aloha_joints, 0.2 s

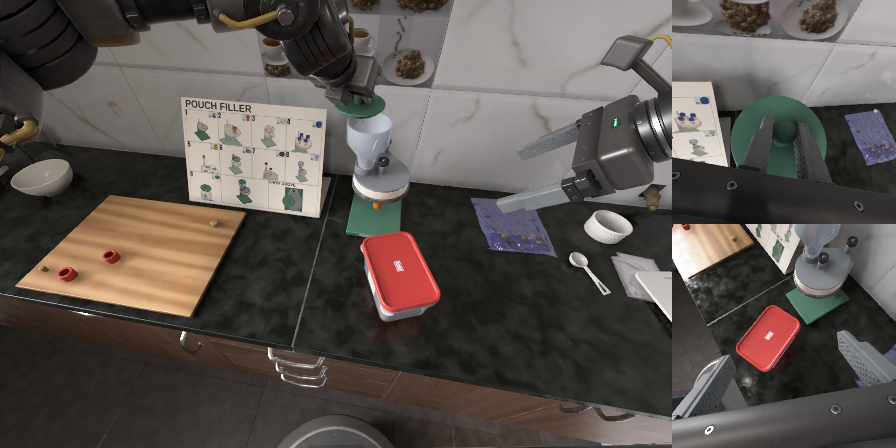R joints 111 67 -67 138 -74 19 -64, 428 -261 368, 41 49 -77, 83 -55 9, 110. L joints 115 6 -99 84 -55 -13 -37, 679 -57 372, 67 -37 -64, -47 -88 2, 23. Torso joints 768. Base. Camera 129 -2 611, 66 -1 -75, -1 -100 0
[2.015, 0.110, -1.720, 1.464, -0.964, -0.230, -0.654, 0.21, 1.938, 1.169, -1.168, 2.406, -1.296, 0.334, -1.122, 1.00, 0.768, 0.000, 0.000, 0.000]

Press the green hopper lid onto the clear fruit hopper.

[1.973, 0.046, -1.729, 1.397, -0.913, -0.230, -0.710, 0.00, 1.938, 1.168, -1.167, 2.407, -1.295, 0.334, -1.120, 1.00, 0.768, 0.000, 0.000, 0.000]
